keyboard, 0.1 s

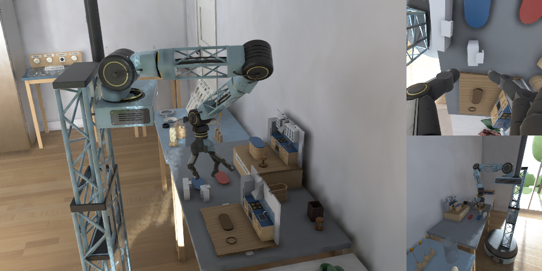R -23 912 1644, 5 98 -17, 96 0 27, 55, tips 0 -40 175, 30 124 157, 0 38 178, -30 125 157. Base. Camera 1046, -1 40 92, 100 3 0

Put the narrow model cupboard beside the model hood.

> f6 w1
